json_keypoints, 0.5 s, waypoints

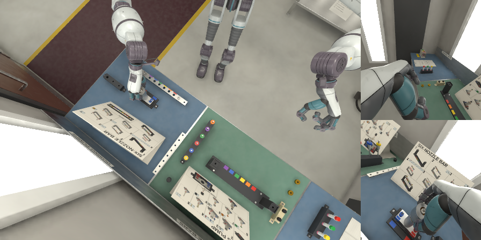R 706 -387 1005, 0 1 -100, 99 -15 -1, 43, tips 21 25 153, 34 88 154, 8 89 154. L 733 405 1216, 60 -22 -77, -35 -94 0, 25, tips 24 -27 133, 25 -89 136, 9 -55 93. Base. Camera 990 -75 2014, -18 -6 -98, -25 97 -1
{"right": {"points": [707.0, -388.1, 1125.4, 675.3, -381.8, 1005.6, 737.6, -391.6, 1005.2], "thumb": [21.3, 25.3, 153.1], "index": [33.8, 88.2, 154.5], "middle": [8.2, 89.3, 154.5]}, "left": {"points": [660.4, 432.0, 1307.6, 725.0, 384.2, 1215.7, 740.7, 426.2, 1215.8], "thumb": [24.0, -26.6, 133.2], "index": [24.7, -89.1, 135.7], "middle": [8.7, -54.6, 92.8]}, "base": [0.0, 0.0, 0.000]}

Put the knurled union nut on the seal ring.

{"right": {"points": [707.2, -387.9, 1115.2, 682.8, -382.8, 995.4, 730.6, -390.3, 995.1], "thumb": [23.7, 54.4, 145.9], "index": [31.9, 73.0, 150.7], "middle": [8.0, 75.1, 150.2]}, "left": {"points": [660.1, 432.3, 1307.5, 724.7, 384.6, 1215.6, 740.3, 426.2, 1215.7], "thumb": [24.0, -26.5, 133.2], "index": [24.7, -89.1, 135.6], "middle": [8.7, -54.6, 92.9]}}
